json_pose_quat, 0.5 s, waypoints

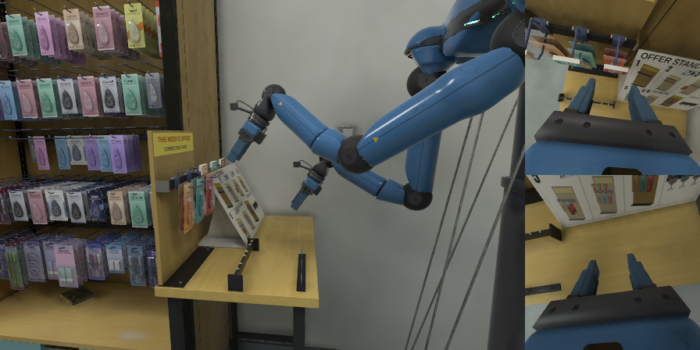R 495 -332 128, 57 -1 -82, 0 -100 1, 52. L 681 -115 335, 58 0 -82, -1 -100 0, 60. Base. Camera 456 785 410, 15 -98 -14, -99 -15 -2
{"right": {"position": [0.495, -0.332, 0.128], "rotation": [0.003, 0.954, -0.001, 0.300], "gripper": 0.052}, "left": {"position": [0.681, -0.115, 0.335], "rotation": [0.000, -0.953, 0.005, -0.303], "gripper": 0.060}, "base": [0.000, 0.000, 0.000]}

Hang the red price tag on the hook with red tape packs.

{"left": {"position": [0.584, -0.092, 0.325], "rotation": [0.002, -0.953, 0.004, -0.302], "gripper": 0.092}}
